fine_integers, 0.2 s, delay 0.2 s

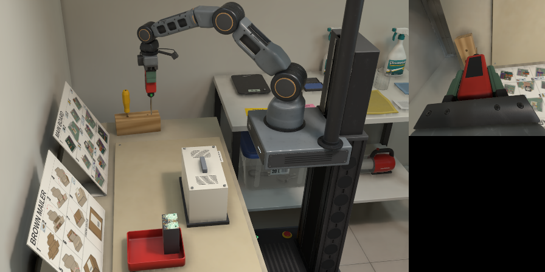R 550 -281 1069, 1 1 -100, -8 100 1, 42. Base. Camera 595 1575 1920, -12 -84 -52, -99 13 2
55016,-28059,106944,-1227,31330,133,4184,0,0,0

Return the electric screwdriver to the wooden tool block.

56675,-32726,105795,-1419,31271,24,3180,4,1,-1
